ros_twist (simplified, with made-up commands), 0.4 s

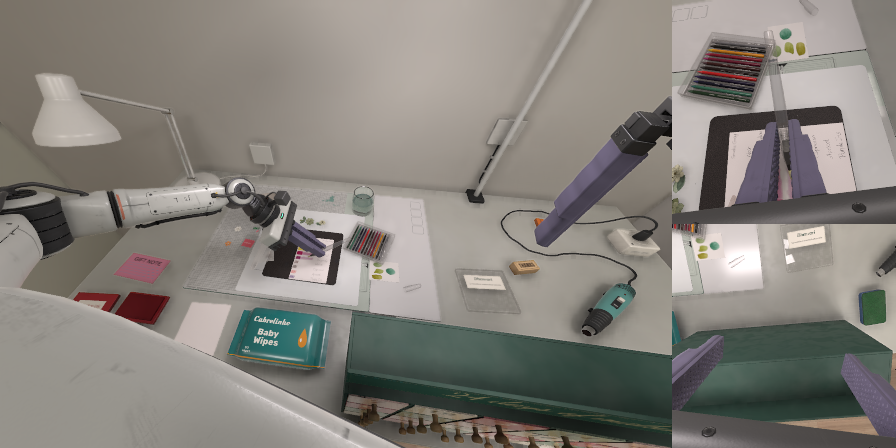R 390 -201 399, 0 0 -100, 0 -100 0, 128. L 492 209 60, 19 -64 -75, -96 -28 -1, 11. Base. Head 21 49. Camera 143 28 612, 62 24 -75, 36 -93 0

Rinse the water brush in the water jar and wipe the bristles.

right_twist: {linear: {x: 0.000, y: 0.000, z: 0.000}, angular: {x: 0.00, y: 0.00, z: 0.00}}
right_gripper: {position: 0.128}
left_twist: {linear: {x: -0.018, y: 0.069, z: -0.013}, angular: {x: 0.00, y: 0.00, z: 0.00}}
left_gripper: {position: 0.009}
cmd_vel: {linear: {x: 0.000, y: 0.000}, angular: {z: 0.000}}
head: {pan: 0.00, tilt: 0.00}
